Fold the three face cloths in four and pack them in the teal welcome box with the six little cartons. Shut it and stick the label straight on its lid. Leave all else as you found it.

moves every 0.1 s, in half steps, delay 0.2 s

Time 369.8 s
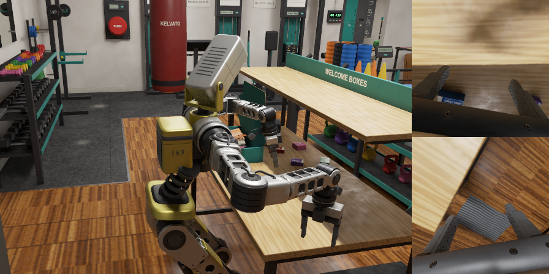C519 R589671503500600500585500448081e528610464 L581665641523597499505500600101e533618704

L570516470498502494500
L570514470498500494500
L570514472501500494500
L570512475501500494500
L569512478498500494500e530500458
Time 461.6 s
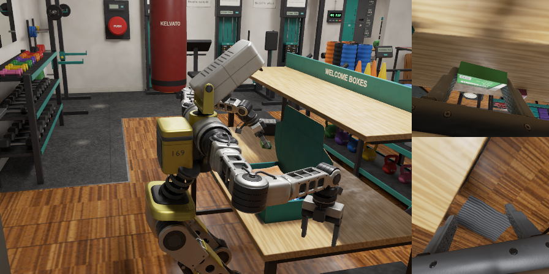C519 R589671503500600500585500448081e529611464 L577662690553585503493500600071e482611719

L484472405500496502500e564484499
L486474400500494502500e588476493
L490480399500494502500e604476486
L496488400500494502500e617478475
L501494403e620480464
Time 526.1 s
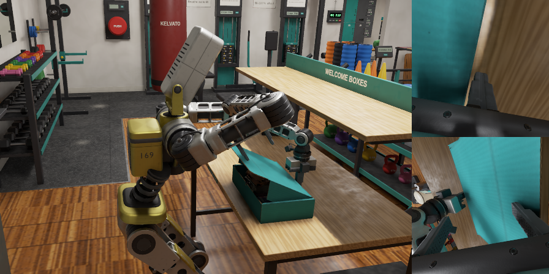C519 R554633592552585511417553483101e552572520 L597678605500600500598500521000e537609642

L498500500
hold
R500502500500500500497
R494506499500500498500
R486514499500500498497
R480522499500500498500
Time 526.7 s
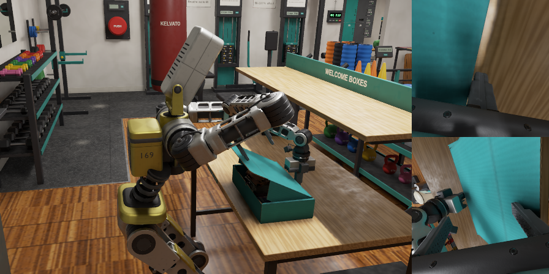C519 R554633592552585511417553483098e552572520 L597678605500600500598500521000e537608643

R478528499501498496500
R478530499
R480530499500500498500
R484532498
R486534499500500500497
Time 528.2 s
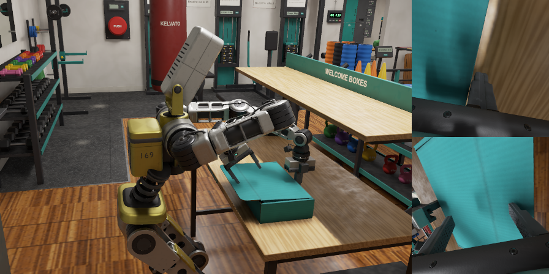C519 R545658591555583512419556483091e557581535 L597678605500600500598500521000e537608643

R508528500
R510524500
R508516500
hold
hold
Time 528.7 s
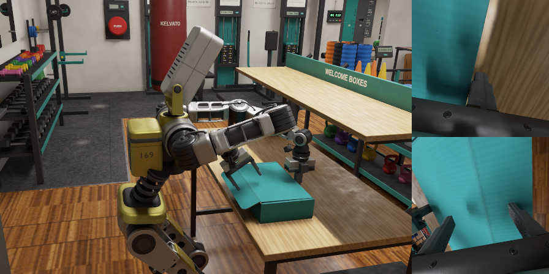C519 R546665591554583512419556482090e559586537 L597678605500600500598500521000e537608643

R506510499
R510512500
R516510502
R520508503
R524502504
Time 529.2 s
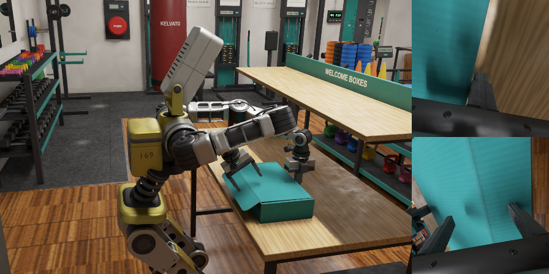C519 R547666591554583512418555482091e559586537 L597678605500600500598500521000e537608643

R526498504
R526492504
R526486504
R524484504
R522484503
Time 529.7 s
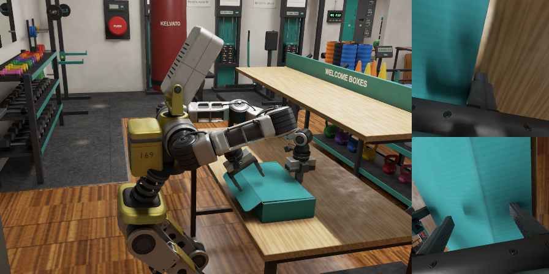C519 R549666592552585512417553481093e559586534 L597678606500600500598499522000e537608643

R521482505
R519482505
R516486504
R512490501
hold
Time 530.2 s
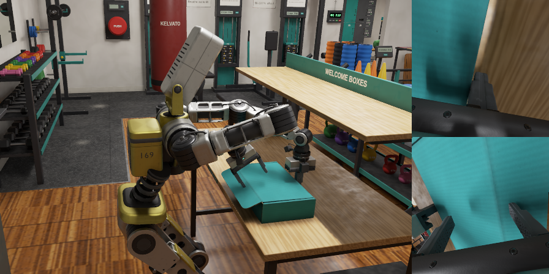C519 R552662592553584512418554482092e558584532 L597678606500600500598500522000e537608643

hold
hold
R499492498500500498504
R493488496500500498509
R482488498500500502500
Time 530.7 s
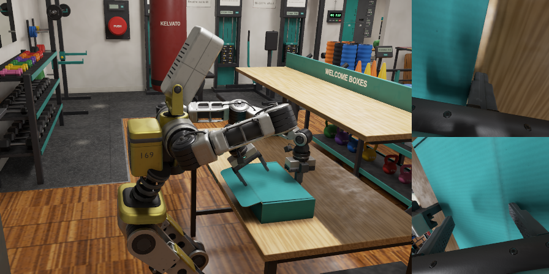C519 R553661593554583512419555482092e558583531 L597678605500600500598500521000e537608643

R473492500498500508505
R458500502496500516500
R445508505494500523504e501500515
R445512505493500527500
R457514506495500528500
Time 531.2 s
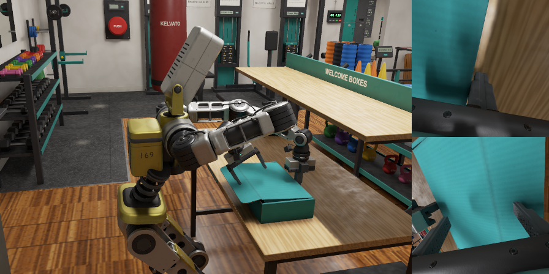C519 R547658592550586511416551482106e558582532 L597678605500600500598500521000e537608643

R476518504498500518500
R492522500
R500528500
R500534500
R502530500
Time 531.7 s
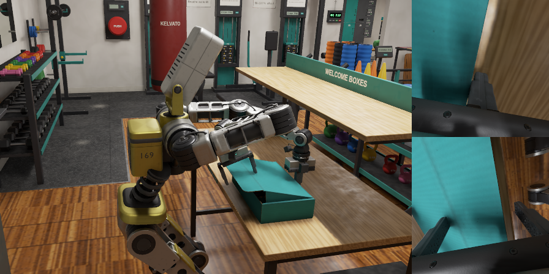C519 R538663593534594507408534480110e559585534 L597678605500600500598500521000e537608643

R502522500
R500514500
R500506500
hold
hold
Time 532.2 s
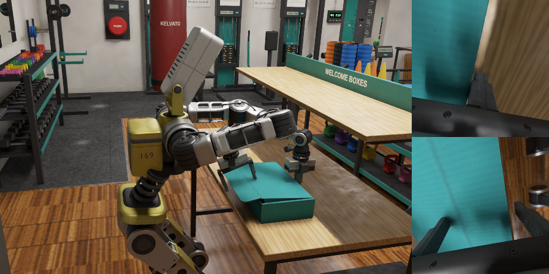C519 R538669593534594507408535480110e560589537 L597678605500600500598500521000e537608643

R506498501
R512496503500500500500
R514494503500500498500
R512496501501500496500
R510496500502500492500
R508496502503500488500
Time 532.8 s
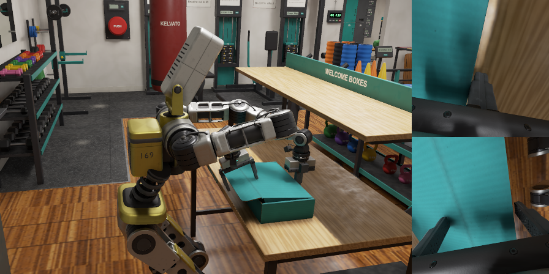C519 R540668594534594507408535480110e560589536 L597678605500600500598500521000e537608643

R505498503504500484500
R504498501502500482500
R506496499503500480500
R506494501504500483500e491488527
R508494502504500483500
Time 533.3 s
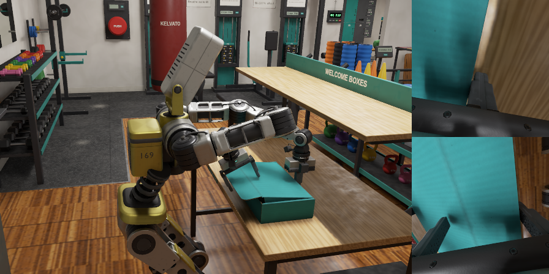C519 R542668594545589510413546481110e559587539 L597678605500600500598500521000e537608643

R510492502504500483500
R510492502504500484500
R512490501503500486500
R514488503501500488500
R516488504500500490500
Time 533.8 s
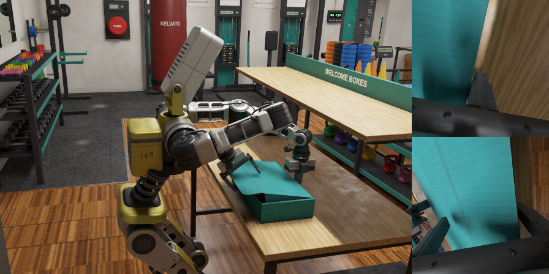C519 R545665595560579513422561484110e557585545 L597678605500600500598500521000e537608643

R516488504502500492500
R514488501
R512488503
R512490503
R508492502500500498500
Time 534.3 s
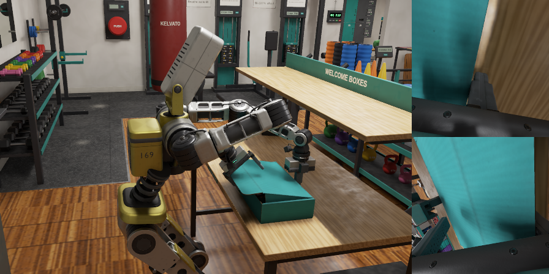C519 R548662595565575514427566484110e557583545 L597678605500600500598500521000e537608643

R506494501
hold
hold
hold
hold
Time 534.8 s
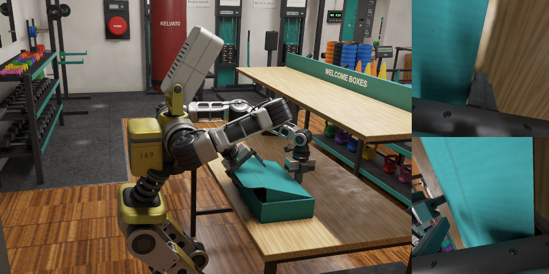C519 R550661596565574514427567484110e556582543 L597678605500600500598500521000e537608643

hold
R498500500
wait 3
R500496498500500498500
R501490494501500494500
R504484493502500492500
R506482491502500490500
R506484493503500488500
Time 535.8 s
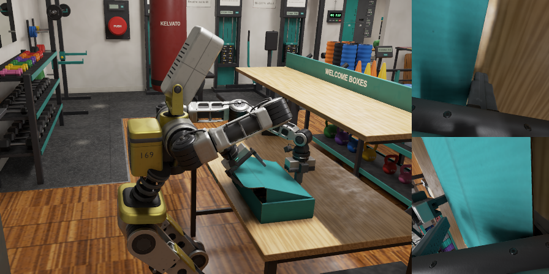C519 R550659595567572515429569485110e556581543 L597678605500600500598500521000e537608643

R508486494501500488500
R509488496500500490500
R511490499502500490500
R512492501503500488500
R512494501503500488500
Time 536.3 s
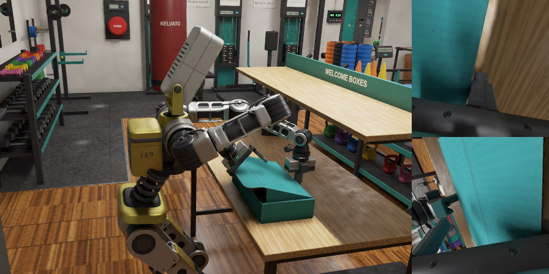C519 R552656594573566516436575486110e555579544 L597678605500600500598500521000e537608643

R514496501503500488500
R516496504502500490500
R519496505502500490500
R522498503502502490500e496496509
R524498504500502490500
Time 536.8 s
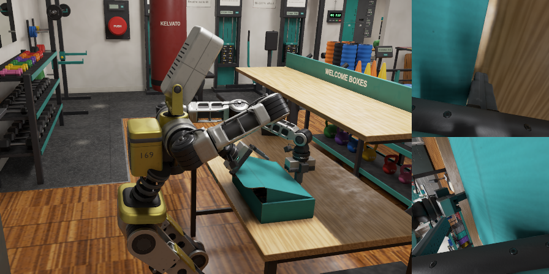C519 R555654594579558518443581488110e555579546 L597678605500600500598500521000e537608643

R526498504501502488500
R528498505503502488500
R528498505503502488500
R528498505503502488500
R526500504503502488500
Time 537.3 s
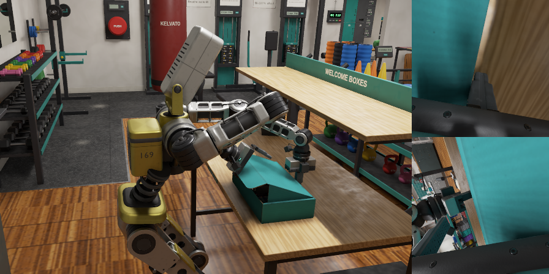C519 R558653595583553518449585488110e554578548 L597678605500600500598500522000e537608643

R522500503
R518500502502502492500
hold
hold
hold
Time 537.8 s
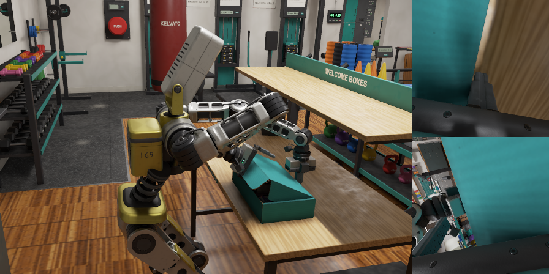C519 R562653596586547519454588490110e554579549 L597678605500600500598500522000e537608643

hold
R510500500501500496500
R516500502501500494500
R520500503502502490500
R522500503502502490500
